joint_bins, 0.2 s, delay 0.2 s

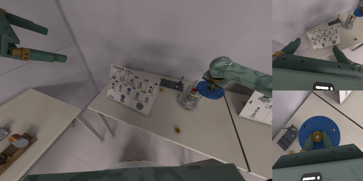R joints 70 66 -74 99 83 -110 -50, 488 -495 1115, 25 -49 -83, -89 -46 1, 31. L joints 79 71 -31 134 -117 93 -25, 396 229 1412, 69 -45 -57, -71 -59 -40, 110. Torso joints 475. Base. Camera 107 -5 1512, 68 -3 -73, -4 -100 0

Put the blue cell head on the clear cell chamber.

132 107 130 98 126 129 120 49 128 128 128 128 128 128 128 255 128 128 128 128
